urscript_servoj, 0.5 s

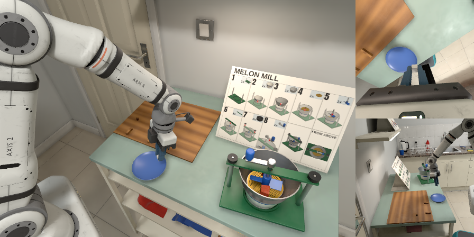R joints 3 22 121 3 51 9, 448 -8 114, -23 6 -97, -25 -97 0, 15. Torso joints 525. Base. Camera 224 -432 693, 45 60 -66, 75 -66 -8
servoj([0.0481, 0.3852, 2.1036, 0.0605, 0.8897, 0.1604])
rq_move(219)
set_torso([0.525])
set_base([0.000, 0.000, 0.0000])

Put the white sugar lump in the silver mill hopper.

servoj([0.1722, 0.4973, 1.7108, -0.0681, 1.1684, -0.2097])
rq_move(225)
